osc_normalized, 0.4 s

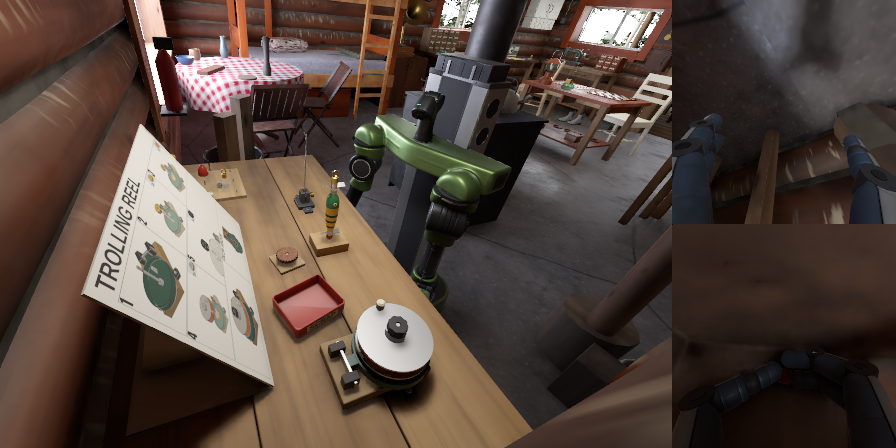R 129 -563 19, -69 11 -72, -10 97 24, 4, tips 0 -11 129, 12 7 130, -12 13 131. L 307 471 334, 21 17 -96, -66 75 -1, 126, tips 0 75 145, 12 -74 147, -12 -74 147. Base. Camera 879 676 1318, -49 -65 -59, -83 55 9

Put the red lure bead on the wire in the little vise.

[0.006, 0.001, 0.053, 0.000, 0.000, 0.000, 0.98, 0.000, -0.005, 0.006, 0.000, 0.000, 0.000, 0.000, 0.000, 0.000, 0.000, 0.000, 0.000, 0.000, 0.000, 0.000, -1.00, 0.000, 0.000, 0.000, 0.000, 0.000, 0.000, 0.000, 0.000, 0.000, 0.000, 0.000, 0.000]
